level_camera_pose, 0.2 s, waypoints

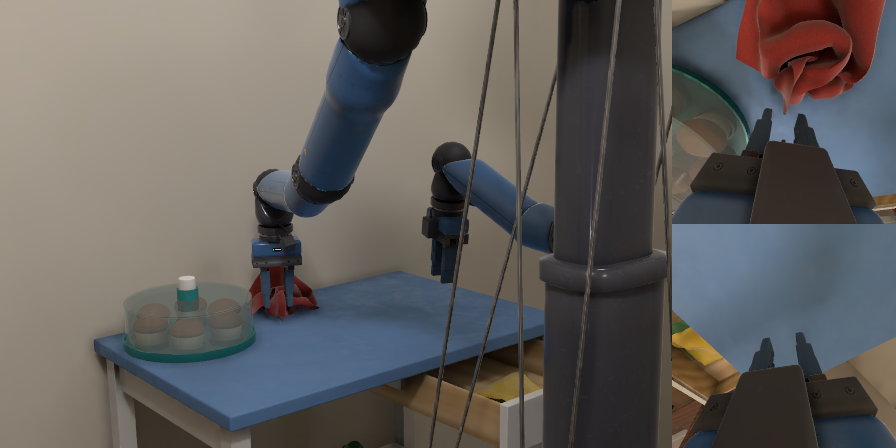R 196 487 1868, -6 99 11, -32 -12 94, 34. L -128 536 1881, 0 100 0, 99 0 15, 34. Base. Camera 1401, -1 20 98, 100 3 0
R549622717494599511468488594034 L468634720500600500599500515034 B500500500

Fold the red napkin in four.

L468637720500600500599500516024
